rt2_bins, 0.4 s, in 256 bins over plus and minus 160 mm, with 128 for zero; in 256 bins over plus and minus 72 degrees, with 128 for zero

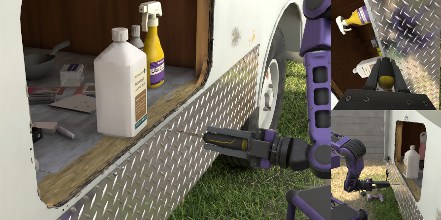R 349 339 -22, 71 71 0, -26 26 -93, 28. Camera -585 794 461, 87 -32 -37, -35 -94 0

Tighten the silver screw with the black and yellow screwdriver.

0 128 128 128 66 75 145 255
